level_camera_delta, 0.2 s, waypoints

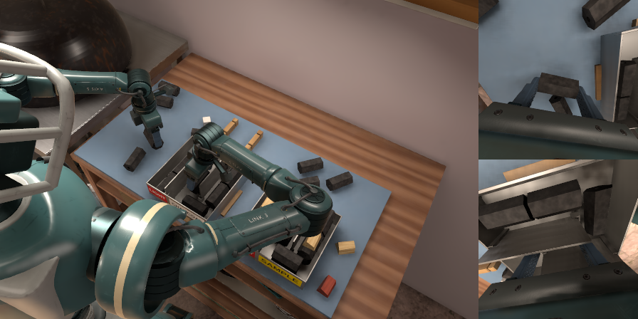R -103 881 595, -19 97 13, -55 0 -83, 76. L -258 871 743, 0 100 0, 52 0 -85, 70. Base. Camera 944, 1 80 60, 100 -1 0

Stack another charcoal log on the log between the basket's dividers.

R510460500499502500500 L520475493500494500495 B500500500
